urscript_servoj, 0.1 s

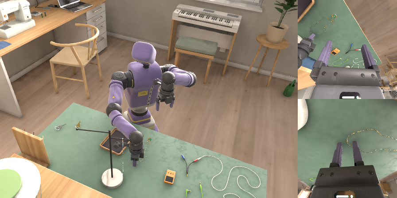R joints 94 29 -77 48 79 -94 -44, 508 -215 803, 0 0 -100, -89 46 0, 23. L joints 121 6 -72 71 -75 116 -108, 378 -16 1008, 0 0 -100, 0 100 0, 68. Torso joints 213. Camera 1201 -491 1819, -70 33 -63, 38 92 6
servoj([1.6412, 0.5121, -1.3406, 0.8427, 1.3805, -1.6366, -0.7757]) # right
rq_move(167) # right
servoj([2.1204, 0.1095, -1.2493, 1.2392, -1.3156, 2.0164, -1.8930]) # left
rq_move(0) # left
set_torso([0.213])

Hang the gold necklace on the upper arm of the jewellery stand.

servoj([1.6114, 0.5187, -1.3369, 0.8487, 1.3763, -1.6048, -0.7907]) # right
